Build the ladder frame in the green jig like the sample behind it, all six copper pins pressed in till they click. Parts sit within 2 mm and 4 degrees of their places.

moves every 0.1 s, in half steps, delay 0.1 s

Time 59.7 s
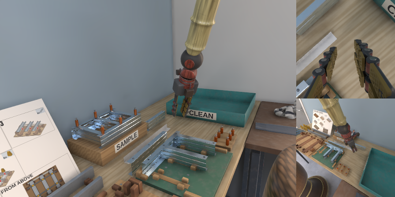C517 R529585467487590542596500529034e558435383

B503487500
hold
hold
R501500494
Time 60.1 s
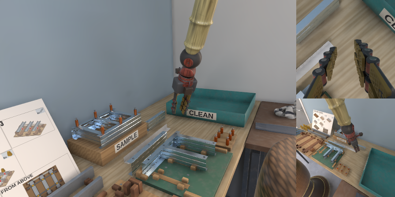C517 R529584470487590542596500529034e558435386

hold
hold
hold
hold
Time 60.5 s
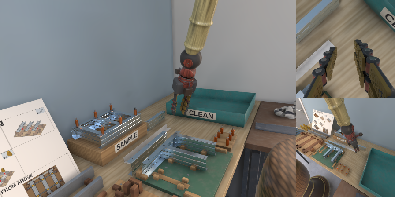C517 R529585470487590542596500529034e558435387

hold
hold
hold
R490496506498506500500
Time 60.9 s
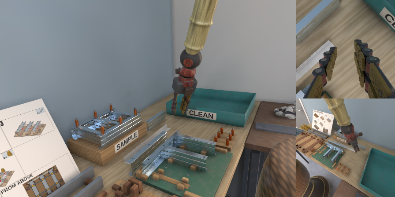C517 R529585470487590542596500529034e558435386

R479494512494514499500
R465494519488520497500
R453492526484526496500
R448490531484532498500
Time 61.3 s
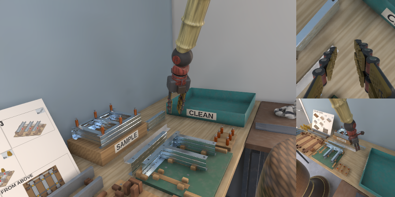C517 R524584474493592538598500518034e554437387

R448488531484534500500
R454488531484532500500
R457488529484532500500
R459490526483532502500
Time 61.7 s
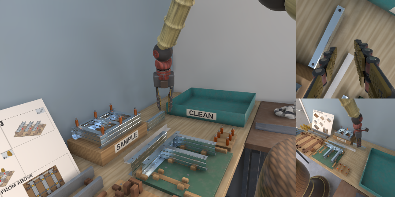C517 R513583481502597526600500494034e547445391

R462488524485532505500
R467490519485532505500
R472492514485534505500
R479492510484532507500
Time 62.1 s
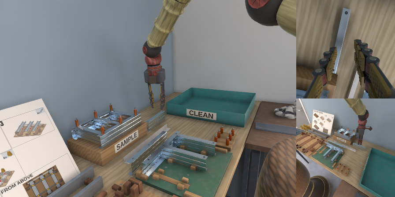C517 R504581487505599511594500466034e542459398

R486494507486532509500
R491494504488526508500
R496494501490520506500
R498494500495512503500
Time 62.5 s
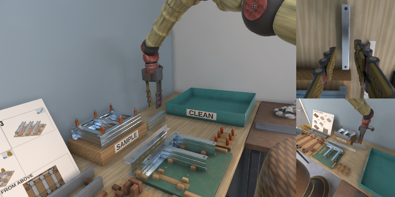C517 R501581488501600502586500450034e542464401

hold
hold
hold
hold
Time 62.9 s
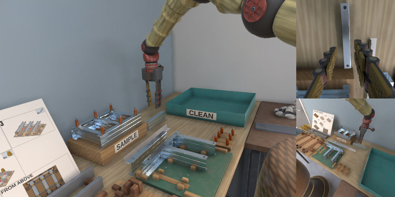C517 R501581488501600500584500446034e542466402

hold
R505496497
hold
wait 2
R504514501500500502497
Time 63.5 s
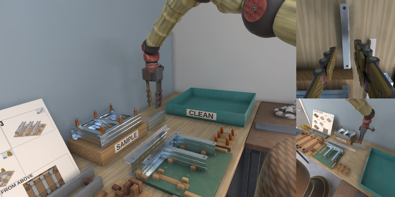C517 R501581488500600500584500446034e542466402

R507534504
R509546504
R505546503
R504540499
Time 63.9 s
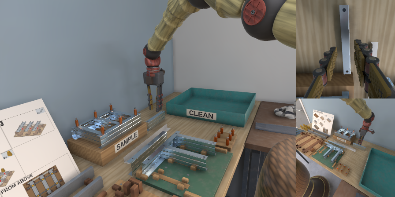C517 R502587489500600499584500447031e542471404

R503534497
R503526497
R501522496
R501514496
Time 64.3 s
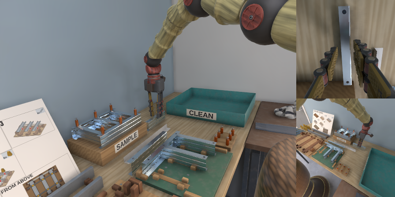C517 R503596490500600500584500447031e542475406

hold
hold
R503494497
hold
